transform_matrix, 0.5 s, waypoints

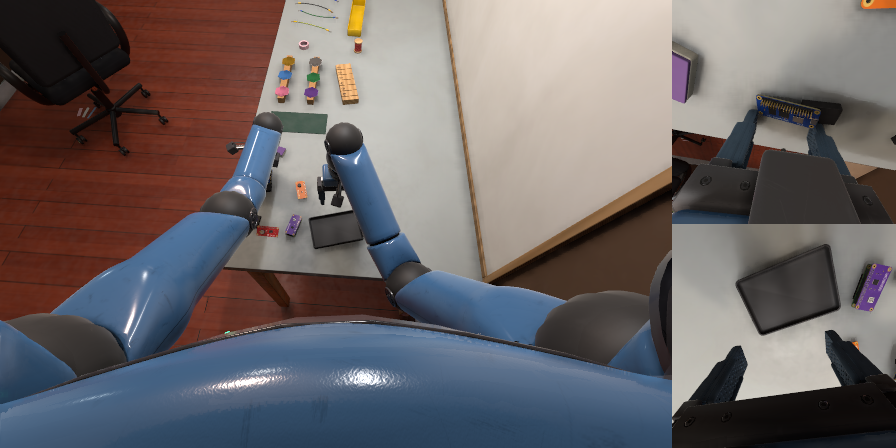R 503 -34 893, 0 0 -100, 0 100 0, 94. L 655 220 796, 1 31 -95, -100 4 0, 62. Camera 92 -2 1585, 43 -2 -90, -4 -100 0
right matrix: -1.000 0.000 0.001 0.503 0.000 1.000 0.000 -0.034 -0.001 0.000 -1.000 0.893; gripper: 0.094
left matrix: -0.039 -0.999 0.011 0.655 -0.951 0.040 0.308 0.220 -0.308 0.001 -0.951 0.796; gripper: 0.062

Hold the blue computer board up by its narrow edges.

left matrix: -0.039 -0.999 0.011 0.656 -0.951 0.040 0.308 0.220 -0.308 0.001 -0.951 0.818; gripper: 0.050
